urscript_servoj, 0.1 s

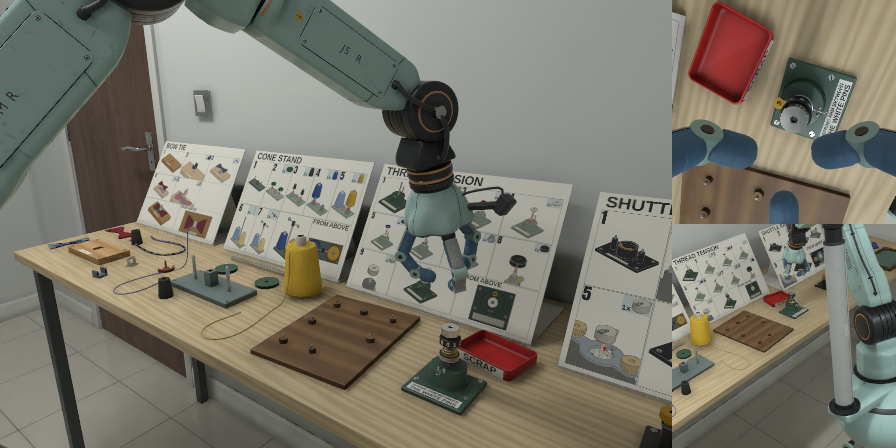R joints 16 27 86 3 45 167, 570 -161 175, 22 -6 -97, -97 7 -23, 36, tips 0 -26 133, 22 13 132, -22 13 132. Torso joints 247. Camera 20 -565 459, 62 74 -28, 76 -65 -2
servoj([0.2729, 0.4778, 1.4962, 0.0585, 0.7788, 2.9220])
rq_move(191)
set_thumb([0.000, -0.026, 0.133])
set_index([0.022, 0.013, 0.132])
set_middle([-0.022, 0.013, 0.132])
set_torso([0.247])

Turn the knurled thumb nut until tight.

servoj([0.2749, 0.3354, 1.6823, 0.0754, 0.5603, 2.9050])
